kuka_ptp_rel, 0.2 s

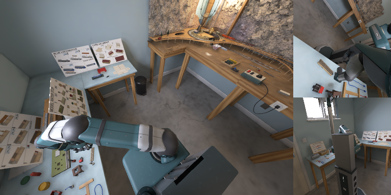R joints -55 65 65 90 157, 350 406 102, -24 7 -97, -29 -96 0, 20, tips 17 23 107, 17 72 108, 6 43 74. Torso joints 772. Base. Camera 4 132 858, 53 -34 -78, -54 -84 0

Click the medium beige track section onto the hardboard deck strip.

PTP_REL {A1 -0.38, A2 1.42, A3 0.95, A4 -2.91, A5 0.98}
GRIP(19.7)
